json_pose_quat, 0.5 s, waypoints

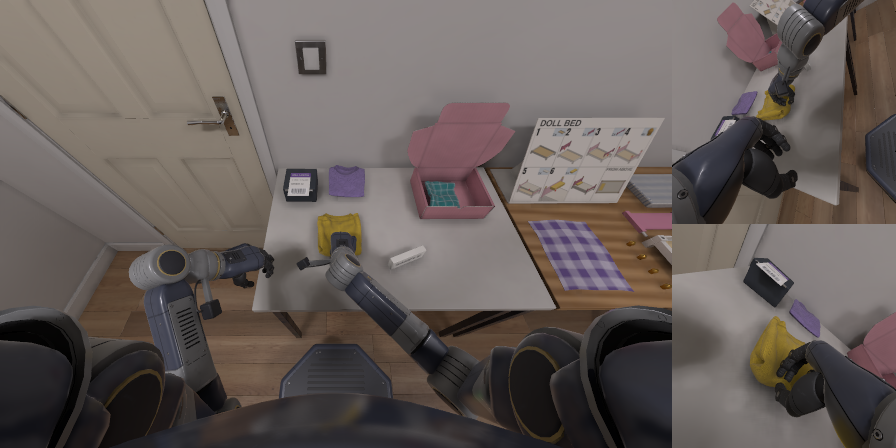R 454 -5 797, 15 0 -99, 99 -1 15, 8, tips 17 41 120, 23 64 124, 6 63 122, -10 40 63, -21 39 57. L 321 199 912, 0 0 -100, -64 77 0, 30, tips 15 -24 124, 21 -69 125, 4 -70 125, -13 -69 121, -28 -72 110. Base. Head 0 56. Camera 104 1 1486, 56 0 -83, 0 -100 0
{"right": {"position": [0.454, -0.005, 0.797], "rotation": [0.055, 0.707, 0.703, 0.054], "gripper": 0.008, "thumb": [0.017, 0.041, 0.120], "index": [0.023, 0.064, 0.124], "middle": [0.006, 0.063, 0.122], "ring": [-0.010, 0.040, 0.063], "little": [-0.021, 0.039, 0.057]}, "left": {"position": [0.321, 0.199, 0.912], "rotation": [0.002, 0.340, -0.941, -0.001], "gripper": 0.030, "thumb": [0.015, -0.024, 0.124], "index": [0.021, -0.069, 0.125], "middle": [0.004, -0.070, 0.125], "ring": [-0.013, -0.069, 0.121], "little": [-0.028, -0.072, 0.110]}, "base": [0.000, 0.000, 0.000], "head": [0.000, 0.978]}

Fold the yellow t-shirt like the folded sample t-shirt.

{"right": {"position": [0.457, -0.005, 0.794], "gripper": 0.000, "thumb": [0.016, 0.044, 0.120], "index": [0.022, 0.057, 0.123], "middle": [0.006, 0.057, 0.122], "ring": [-0.009, 0.040, 0.058], "little": [-0.021, 0.040, 0.053]}, "left": {"position": [0.320, 0.199, 0.912], "index": [0.021, -0.068, 0.125], "middle": [0.004, -0.069, 0.125], "little": [-0.028, -0.071, 0.109]}}
